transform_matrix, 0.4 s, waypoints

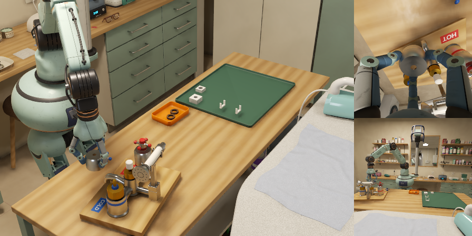R 470 -294 152, 0 0 -100, 67 75 0, 52, tips 0 -33 146, 31 18 146, -29 17 146. Base. Camera 1333 -1034 996, -50 67 -54, 81 59 -2
matrix: -0.746 0.666 -0.001 0.470 0.666 0.746 0.002 -0.294 0.002 0.000 -1.000 0.152; gripper: 0.052; thumb: 0.000 -0.033 0.146; index: 0.031 0.018 0.146; middle: -0.029 0.017 0.146
base: 0.000 0.000 0.000

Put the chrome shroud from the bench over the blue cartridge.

matrix: -0.746 0.666 0.000 0.568 0.666 0.746 0.001 -0.327 0.001 0.001 -1.000 0.195; gripper: 0.037; thumb: 0.000 -0.022 0.143; index: 0.017 0.010 0.141; middle: -0.016 0.009 0.142
